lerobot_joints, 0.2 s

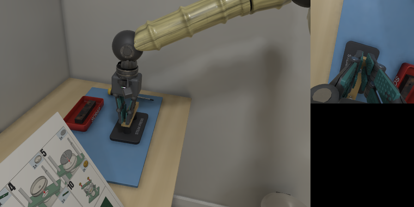R joints 147 40 24 105 -52 -63 -78, 716 -337 901, 1 1 -100, 95 32 2, 9. Torso joints 454. Base. Camera 346 209 1360, 38 -76 -53, -88 -48 7
{"j1.pos": 146.7, "j2.pos": 39.8, "j3.pos": 23.8, "j4.pos": 105.1, "j5.pos": -52.3, "j6.pos": -62.7, "j7.pos": -77.7, "grip.pos": 8, "t1.pos": 453.7, "forward.pos": 0.0, "left.pos": 0.0, "turn_left.pos": 0.0}

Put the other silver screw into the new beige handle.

{"j1.pos": 146.8, "j2.pos": 39.9, "j3.pos": 23.8, "j4.pos": 105.0, "j5.pos": -52.2, "j6.pos": -62.8, "j7.pos": -77.8, "grip.pos": 44, "t1.pos": 453.7, "forward.pos": 0.0, "left.pos": 0.0, "turn_left.pos": 0.0}
